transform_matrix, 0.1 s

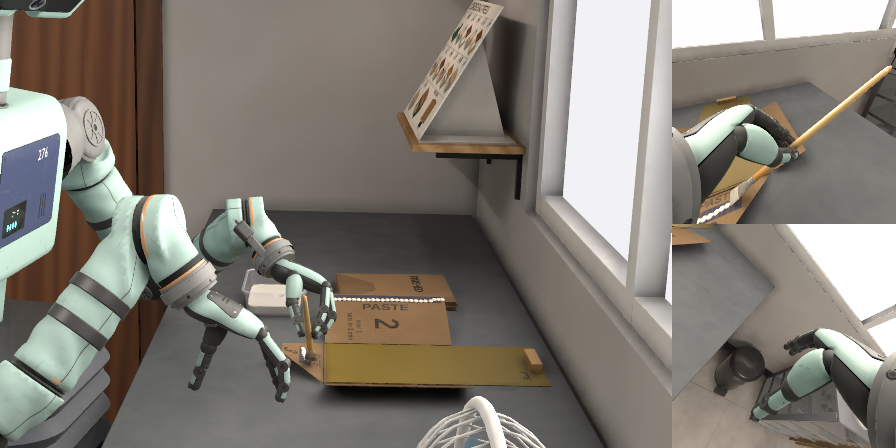R 460 -251 142, 0 0 -100, 100 0 0, 81, tips 13 -10 103, 18 89 104, 3 90 105. L 479 98 96, 11 -65 -76, -99 -17 0, 5, tips 12 -30 105, 18 -47 106, 4 -49 105. Base. Camera 734 -1393 606, -14 96 -23, 99 15 3
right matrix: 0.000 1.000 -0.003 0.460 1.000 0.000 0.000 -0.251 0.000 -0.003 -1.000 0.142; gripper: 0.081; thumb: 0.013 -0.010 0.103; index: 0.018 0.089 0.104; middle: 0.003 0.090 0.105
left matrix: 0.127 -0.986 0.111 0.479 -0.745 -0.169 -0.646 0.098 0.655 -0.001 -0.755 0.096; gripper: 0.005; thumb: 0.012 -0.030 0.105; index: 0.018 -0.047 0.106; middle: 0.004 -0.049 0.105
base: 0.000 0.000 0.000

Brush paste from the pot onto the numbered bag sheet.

right matrix: 0.000 1.000 -0.004 0.460 1.000 0.000 0.000 -0.251 0.000 -0.004 -1.000 0.142
left matrix: 0.126 -0.986 0.111 0.482 -0.755 -0.168 -0.634 0.083 0.644 -0.003 -0.765 0.102; gripper: 0.000; thumb: 0.013 -0.040 0.102; index: 0.018 -0.042 0.104; middle: 0.004 -0.046 0.103
